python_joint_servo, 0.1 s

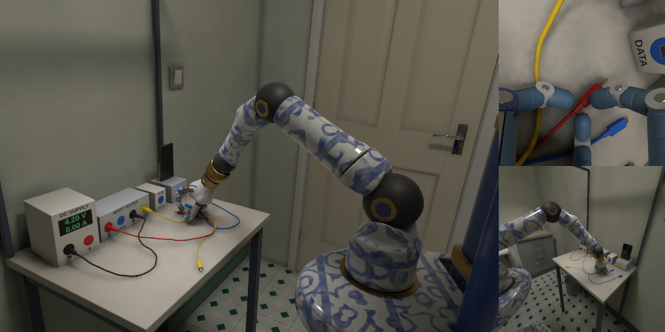R joints 33 57 -15 84 -102 -28 147, 593 -387 8, 56 -11 -82, 22 -94 27, 19, tips 0 -17 133, 15 9 133, -15 10 132. Torso joints 542. Base. Camera 288 668 564, 8 -94 -33, -99 -11 5
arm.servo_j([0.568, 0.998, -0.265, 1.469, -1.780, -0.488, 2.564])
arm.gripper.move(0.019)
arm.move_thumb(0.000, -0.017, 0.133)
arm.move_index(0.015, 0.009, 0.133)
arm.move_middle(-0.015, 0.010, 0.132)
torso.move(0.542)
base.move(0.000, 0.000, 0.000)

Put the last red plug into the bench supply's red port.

arm.servo_j([0.570, 1.005, -0.262, 1.461, -1.774, -0.481, 2.555])
arm.gripper.move(0.011)
arm.move_thumb(0.000, -0.015, 0.133)
arm.move_index(0.012, 0.007, 0.133)
arm.move_middle(-0.012, 0.007, 0.133)
